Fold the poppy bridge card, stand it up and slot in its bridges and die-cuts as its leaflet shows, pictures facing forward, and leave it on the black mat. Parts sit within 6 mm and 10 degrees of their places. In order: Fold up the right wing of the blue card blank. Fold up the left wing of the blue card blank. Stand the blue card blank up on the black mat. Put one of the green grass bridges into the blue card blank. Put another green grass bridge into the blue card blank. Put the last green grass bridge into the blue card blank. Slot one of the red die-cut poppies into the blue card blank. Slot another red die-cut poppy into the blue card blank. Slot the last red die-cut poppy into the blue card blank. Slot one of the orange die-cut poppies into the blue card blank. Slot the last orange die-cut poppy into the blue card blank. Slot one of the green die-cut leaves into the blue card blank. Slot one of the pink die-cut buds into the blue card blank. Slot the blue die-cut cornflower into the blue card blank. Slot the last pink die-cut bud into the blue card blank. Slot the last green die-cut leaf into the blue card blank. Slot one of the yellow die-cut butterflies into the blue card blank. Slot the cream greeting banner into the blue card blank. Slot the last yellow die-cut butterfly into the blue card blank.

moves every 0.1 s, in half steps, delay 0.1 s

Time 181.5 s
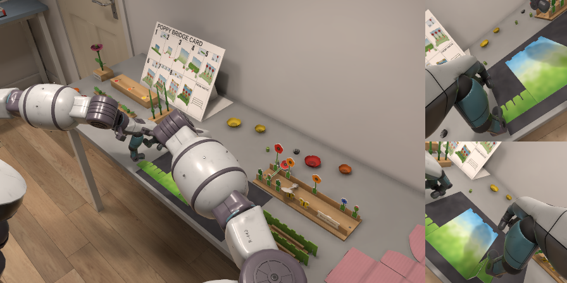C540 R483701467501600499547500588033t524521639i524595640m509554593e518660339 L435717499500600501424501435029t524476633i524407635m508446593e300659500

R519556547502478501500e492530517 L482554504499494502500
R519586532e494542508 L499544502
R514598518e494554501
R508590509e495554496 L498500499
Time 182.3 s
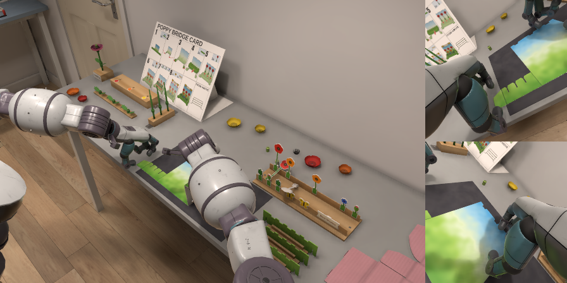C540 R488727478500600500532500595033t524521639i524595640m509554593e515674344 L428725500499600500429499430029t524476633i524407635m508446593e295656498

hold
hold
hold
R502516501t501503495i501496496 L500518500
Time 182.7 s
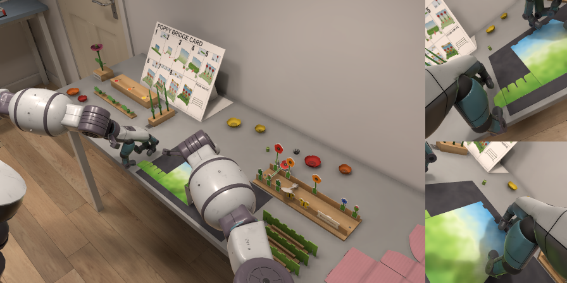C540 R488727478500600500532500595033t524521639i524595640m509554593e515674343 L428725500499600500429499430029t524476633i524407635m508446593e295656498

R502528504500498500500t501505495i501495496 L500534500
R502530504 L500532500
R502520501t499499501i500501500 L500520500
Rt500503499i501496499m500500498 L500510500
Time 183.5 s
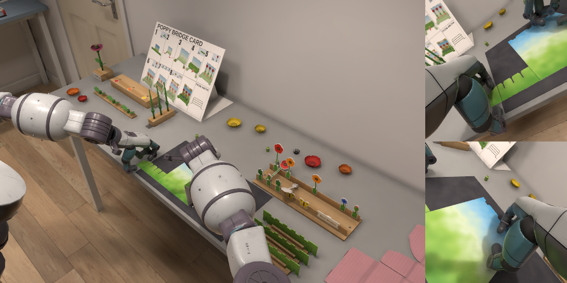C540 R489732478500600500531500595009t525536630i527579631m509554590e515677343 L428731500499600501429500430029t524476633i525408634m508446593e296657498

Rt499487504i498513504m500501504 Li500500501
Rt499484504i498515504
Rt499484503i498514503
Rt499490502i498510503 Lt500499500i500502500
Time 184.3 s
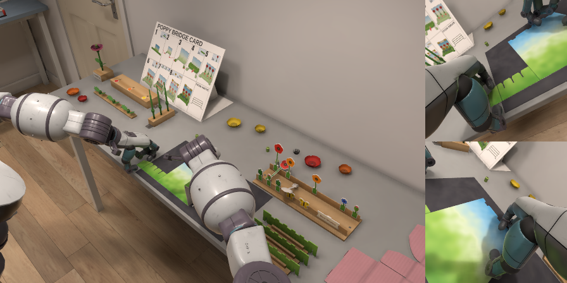C540 R488731478500600501531499595031t523522634i524592635m509555593e515677343 L427731500499600501429500430023t524472633i525411635m508446593e296657498

Rt501501500i499502502 Li500499500
Rt501502500 Lt500498500
Rt501503500 Lt500497500
Ri499501502
Rt500502500i499500502 Lt500497500
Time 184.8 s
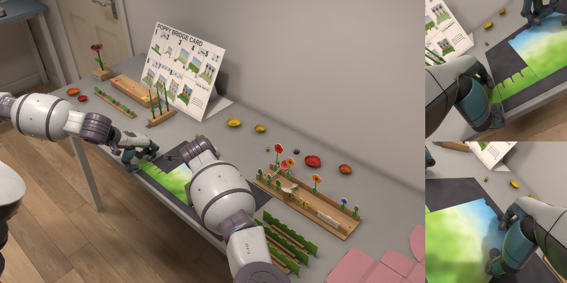C540 R488731478500600501531499595029t524524634i524592635m509555593e515677343 L427731500499600501429500430019t524468633i525411634m508446593e296657498

Rt500502500 L502502501i500499501
hold
Ri500500502 Lt500499500
Lt500499500
Ri500499502 Lt500499500
Lt500499500
Ri500499501 Lt500499500
Lt500499500
Lt500499500
R502502501500500500500 L502502501
Ri500499501
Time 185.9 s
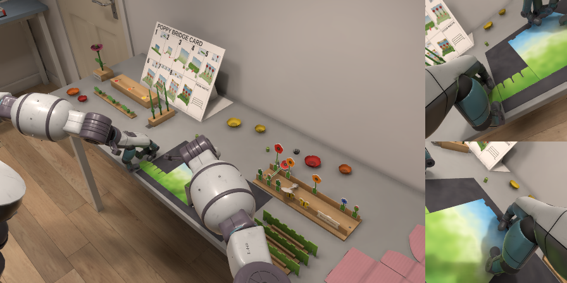C540 R489731479500600501531499595025t524527633i525591636m509555593e515677343 L427731500499600501429500430016t524464633i525411635m508446593e296657498

Ri500499500 Lt500503500i500501500
Lt500502499m500500497
Lm500501496
Li500502500
Lt500498500i500503500m500500496
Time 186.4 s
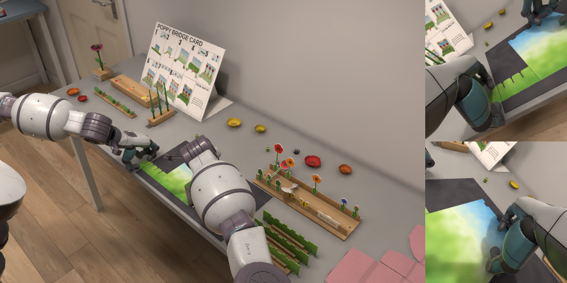C540 R489731479501600502531498595025t524527633i525589636m509555593e515678343 L428731500499600501429500430017t524466632i525412634m508446590e296657498

Ri500500499 Lm500500496
Lm500500496
R500504500 L500504500m500500496
hold
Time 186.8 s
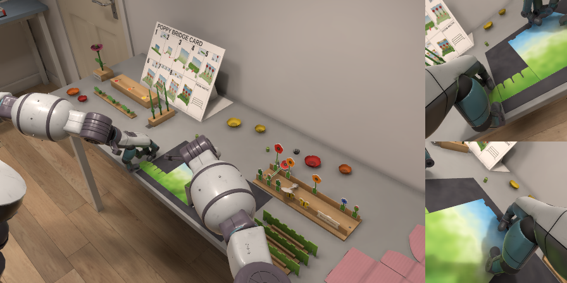C540 R489731479501600502531498595025t524527633i525589635m509555593e515678343 L428731500499600501429500430016t524466633i525413634m508446586e296657498

Lm500499497
Lt500498499
hold
Lm500499499
R500504500 L500500500m501500500
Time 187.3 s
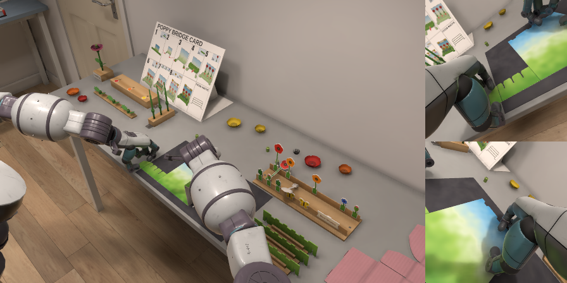C540 R489731479500600501531499595025t524527633i525589635m509555593e515678343 L428731500499600501429500430017t524466633i525413634m508445582e296657498

R500506500 L500494500m500500502
Rt499500500 L503490500
L503488500m500500502
Ri499500501 L503484500t500497499i500503499
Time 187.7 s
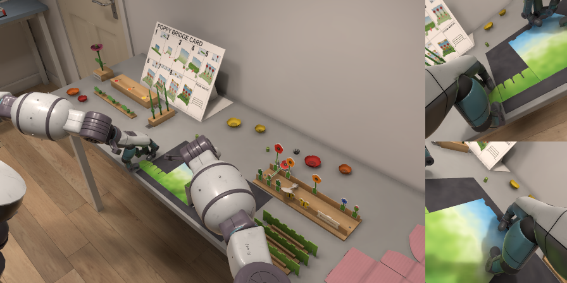C540 R489731479500600501531499595025t524527633i525590635m509555593e515678343 L428730500499600501429500430016t524466633i525413635m509445583e296657498

Ri500500501 L503480500
R500506500 L505472496
L509462492t501496499m500500499
L515454486i501504499
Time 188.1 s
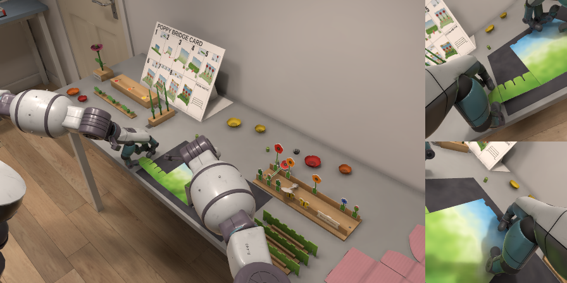C540 R489731479501600502531498595024t524527633i525589635m509555593e515678343 L428725500499600501429500430016t524466633i525413635m509445584e296657498

L523452480498500499500m500500498
L530454473495500496500
L535458466492500491500
Ri499501501 L540466460488500489500t500497499i500502499
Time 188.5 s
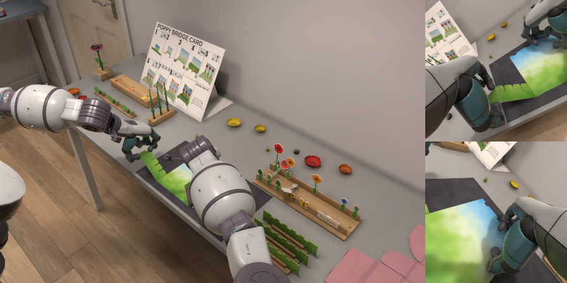C540 R489731479501600502531498595024t524527633i525589635m509555593e515678343 L432715495501600499429500429016t524466633i525413635m509445582e299659500

Rt500500501 L545476457488502489500m500500502
L548488453488502489500
L548500453487500488500
L547512455487500488500
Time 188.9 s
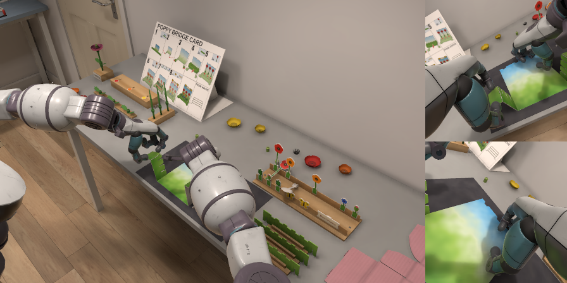C540 R489731479501600502531498595024t524527633i525589635m509555593e515678343 L442709485509599491429500430016t524465633i525413635m509445583e306665503

Rt501499500 L545522457487500488500e537532508
L543532460488500489500e530530507
L536542465488500489500e519524504
L529544472490500490500e514524501
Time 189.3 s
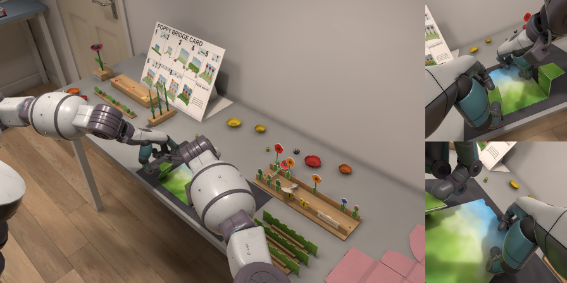C540 R489731479501600502531498595024t524527633i525589635m509555593e515678343 L452713475518597482429499430016t524465633i525413635m509445584e314672505

L524542478493500492500
L518540483496500495500
Ri499501502 L512536487
L508528493
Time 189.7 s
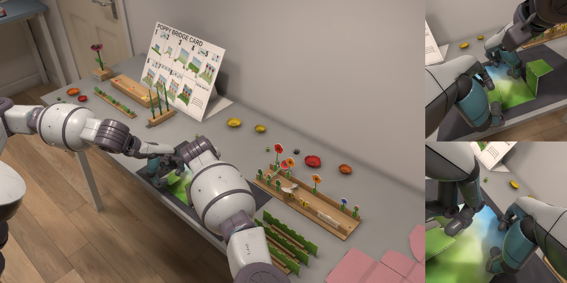C540 R489731479501600502531498595025t524527633i525589635m509555593e515678343 L457722470523595477429499429016t524465632i525413635m509445584e318678505

L505520496
Ri499502501 L503510500
hold
L502502501t500497500i501504499m500500499
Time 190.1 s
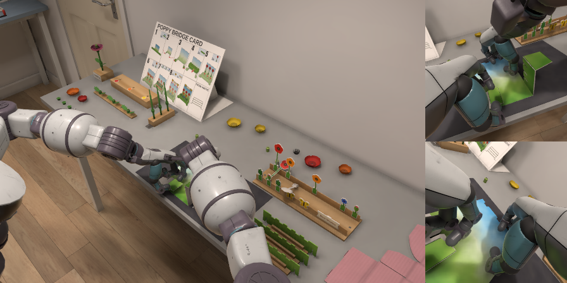C540 R489731479501600502531498595025t525526633i525589635m509555593e515678343 L458727469523594476429500429016t525465632i525413635m509445584e319680505

Rt499500500
L502504501t500496499i501506498m500500497
hold
Lt499495499m500499497
hold
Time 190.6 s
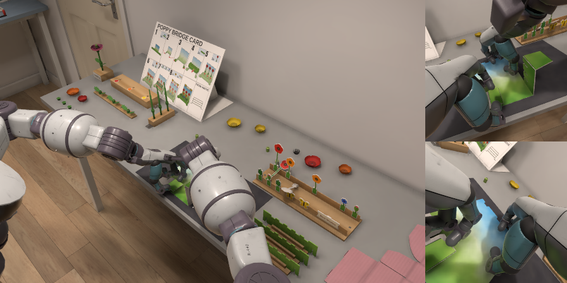C540 R489731479501600502531498595025t524527633i525589635m509555593e515678343 L458727469523594477429500429015t525465632i525413635m509445581e319680505

hold
hold
hold
Ri500502501
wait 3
Ri499502501
hold
hold
L500494500503502502500
L499486502505502506500
L500488503
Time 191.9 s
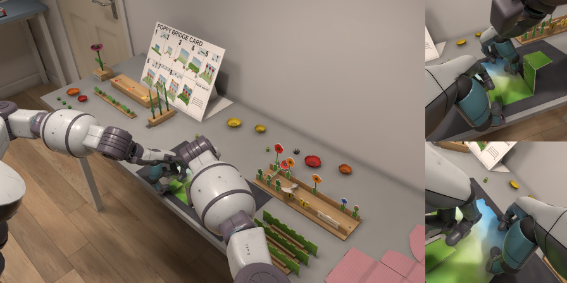C540 R489731479501600502531498595025t524527633i525590635m509555593e515678343 L458726469522595477429500429016t525465632i525413635m509444579e319681505

L502494501503500502500
L502496501503500502500
L502496501503502502500
L500496500503502502500
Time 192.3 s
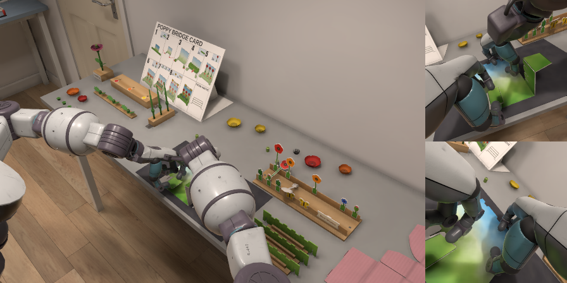C540 R489731479501600502531498595025t524527633i525590635m509555593e515678343 L458724469519596480429499429015t525465633i525413635m509444579e322681505

L499496502
Rt500500501 L500496503502500501500
L500496503503500502500
L502496501503500502500
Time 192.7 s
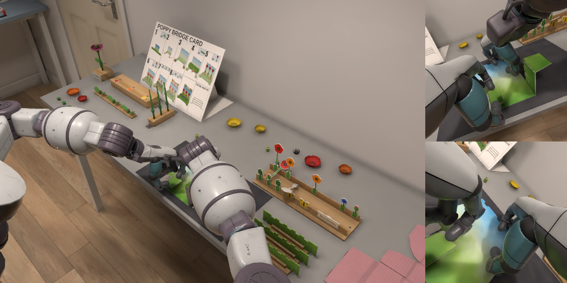C540 R489731479501600502531498595025t524527633i525590635m509555593e515678343 L458723469518597481429499429015t524464633i525413635m509444579e322681505

Rt501500500 L502496501503500502500
L500496503503502502500
L499496502503502502500
L499496502
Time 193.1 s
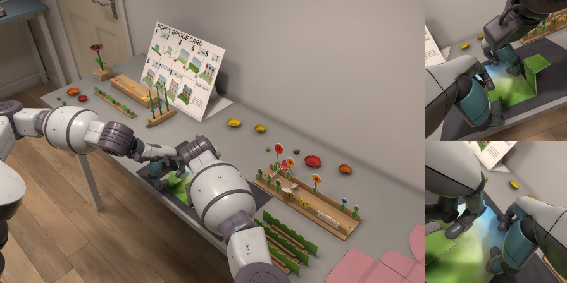C540 R489731479501600502531498595025t524527633i525590635m509555593e515678343 L457722470516597484429500430015t524464633i525413635m509444579e324681506

L502498501503500502500t499497499m500500499
L500498503t499499500i501503499m500501501
L500496503502500504500m500501503
L499494502
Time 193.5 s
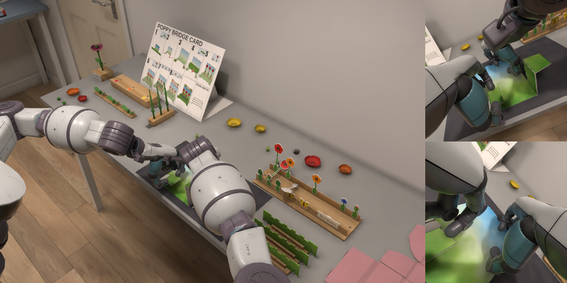C540 R489731479501600502531498595025t524527633i525590635m509555593e515678343 L457722470514598486429500430015t524465633i525414635m509444579e325681506

L499496502503500502500m500500504
L499498502
L498496503503502502500
Rt500499500 L490482510503502502500
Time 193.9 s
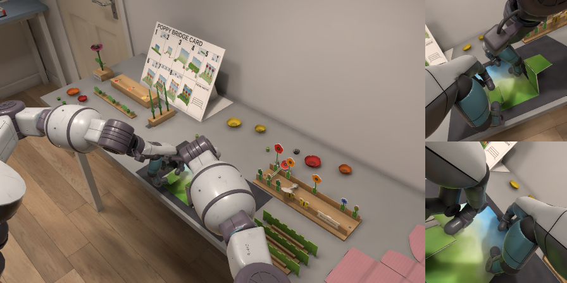C540 R489731479501600502531498595024t524527633i525590635m509555593e515678343 L457720471512598487429500429015t524465633i526414635m509445584e326681506

L484468518504500505500t500498499
L475464526507500508500
L468466533512500511500
Rt500500501 L465474536512500511500
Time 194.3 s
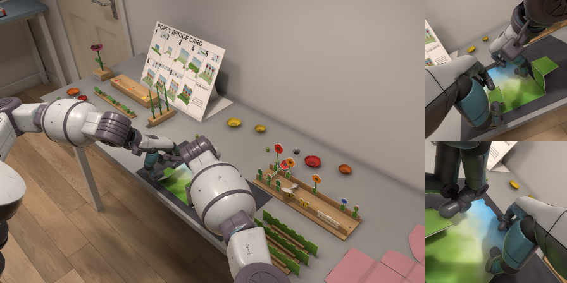C540 R489731479500600502531498595025t524526633i525590635m509555593e515678343 L452714475508599492429500430014t524465633i526414634m509445584e323676506

L466482535510500510500t500498499
L472492531508500509500
L478498523507500508500
L488502513504500505500
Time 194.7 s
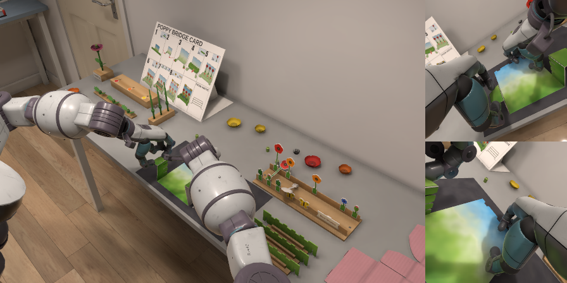C540 R489731479500600502531498595025t524527633i525590635m509555593e515678343 L445710482502600499429500430014t524464633i526415634m509445584e319673506

Lt500498499i500502500
Lt500497499i500503500m500500499
hold
Lt500498499i500502500
Lt500499500i500501500
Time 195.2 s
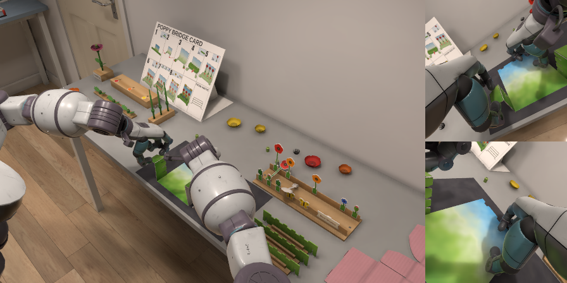C540 R489731479500600502531498595025t524527633i525590635m509555593e515678343 L444709484500600501429500430014t524464633i526415634m509445583e318672506

Rt499500500 Lt500501500i500499500m500500501
hold
Lt500502500i500499500
Lt500502500i500498500
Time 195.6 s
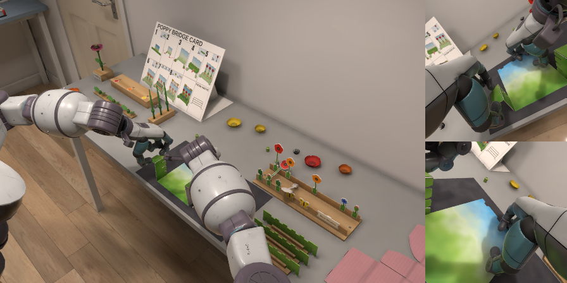C540 R489731479500600502531498595025t524527633i525590635m509555593e515678343 L444710484500600501429500430015t524465633i526414634m509445584e318672506

Rt500499500 Lt500504501i500496500
Lt500509501i498492504m500500503
Lt499511505i498493507m500501505
Lt499509505i498494507m500501506
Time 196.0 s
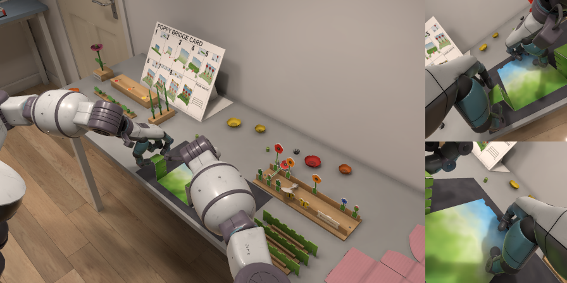C540 R489731479501600502531498595025t524526633i525590635m509555593e515678343 L444710484499600501429500430025t524472634i525408636m509445586e318672506

Li499498503m500500505
Li500500499
Lt499501500m500500502
Rt500500501 Lt500501500
